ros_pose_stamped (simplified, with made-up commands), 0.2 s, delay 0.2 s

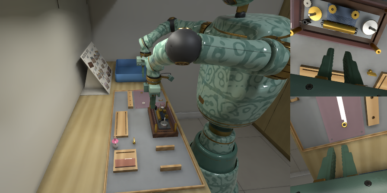R 398 -335 136, 0 1 -100, 100 -1 0, 13. L 399 4 123, 0 0 -100, 2 100 0, 19. Base. Camera 528 703 570, -11 -86 -49, -99 11 3
right_pose: {position: {x: 0.3980, y: -0.3346, z: 0.1362}, orientation: {x: -0.711, y: -0.703, z: -0.002, w: 0.002}}
right_gripper: {position: 0.0129}
left_pose: {position: {x: 0.3993, y: 0.0041, z: 0.1228}, orientation: {x: -0.010, y: -1.000, z: 0.000, w: 0.002}}
left_gripper: {position: 0.0189}
base: {forward: 0.0000, left: 0.0000, turn_left: 0.000}

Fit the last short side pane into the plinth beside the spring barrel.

right_pose: {position: {x: 0.3980, y: -0.3346, z: 0.1362}, orientation: {x: -0.711, y: -0.703, z: -0.002, w: 0.001}}
left_pose: {position: {x: 0.4482, y: 0.0963, z: 0.1223}, orientation: {x: -0.006, y: -1.000, z: 0.000, w: 0.003}}
base: {forward: -0.0001, left: 0.0000, turn_left: 0.000}
